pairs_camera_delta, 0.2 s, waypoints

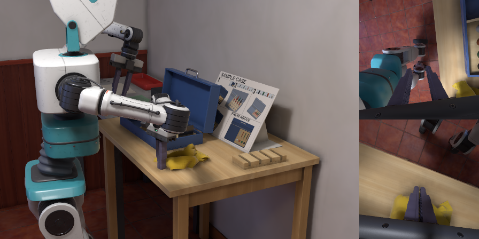R -70 180 1829, 0 95 31, -64 -24 73, 3. L -254 -96 1943, -26 95 16, 85 15 50, 34. Base. Camera 744, 0 -95 -31

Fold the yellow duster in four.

R: position x=-1 y=-20 z=-5 rotation rx=+0.0 ry=-2.9 rz=-0.9 grip=-3 | base forward=+0 left=+0 turn_left=+0.0
